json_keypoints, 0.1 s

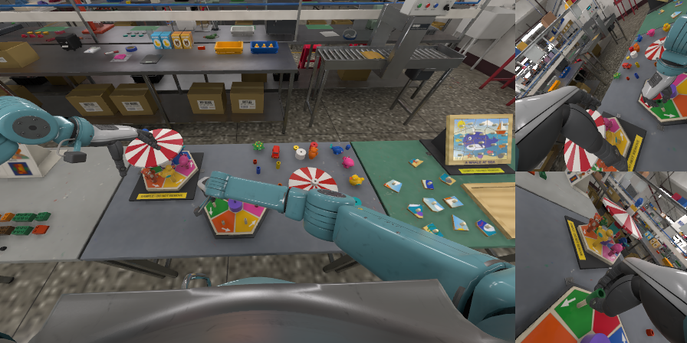R 439 169 103, 0 0 -100, 79 61 0, 12, tips 15 35 124, 21 63 125, 4 60 125. L 452 331 322, 0 0 -100, -87 50 0, 96, tips 15 12 123, 21 -106 124, 4 -106 125. Base. Camera 104 -3 699, 61 -2 -79, -3 -100 0
{"right": {"points": [438.5, 168.7, 223.4, 426.1, 159.1, 103.4, 451.0, 178.5, 103.4], "thumb": [15.3, 35.1, 124.2], "index": [20.6, 63.1, 125.0], "middle": [3.8, 60.2, 124.8]}, "left": {"points": [452.1, 331.0, 442.1, 401.9, 359.4, 321.9, 502.5, 301.6, 322.3], "thumb": [15.2, 12.0, 123.1], "index": [21.2, -105.7, 124.2], "middle": [4.1, -106.2, 125.3]}, "base": [0.0, 0.0, 0.000]}

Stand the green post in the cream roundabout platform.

{"right": {"points": [438.6, 168.7, 210.5, 430.6, 162.8, 90.4, 446.4, 175.1, 90.5], "thumb": [16.4, 46.1, 121.0], "index": [20.6, 56.7, 123.4], "middle": [3.9, 57.2, 124.0]}, "left": {"points": [452.1, 331.2, 442.3, 401.9, 359.6, 322.1, 502.5, 301.8, 322.5]}}
